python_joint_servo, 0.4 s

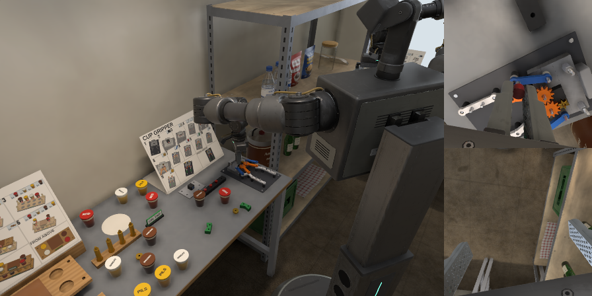R joints 141 44 -121 131 -72 31 -150, 399 -301 476, 0 0 -100, 63 78 0, 110. L joints 73 33 -98 88 -72 -13 45, 516 261 121, 0 0 -100, 99 -15 0, 13. Torso joints 895. Base. Camera -588 713 983, 79 -27 -55, -33 -95 -1
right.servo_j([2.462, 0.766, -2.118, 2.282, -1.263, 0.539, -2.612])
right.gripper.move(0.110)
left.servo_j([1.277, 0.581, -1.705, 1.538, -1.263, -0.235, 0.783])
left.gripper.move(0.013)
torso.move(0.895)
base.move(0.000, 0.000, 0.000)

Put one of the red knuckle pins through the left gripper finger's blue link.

right.servo_j([2.463, 0.767, -2.118, 2.283, -1.263, 0.538, -2.612])
left.servo_j([1.207, 0.503, -1.751, 1.440, -1.172, -0.268, 0.758])
left.gripper.move(0.007)
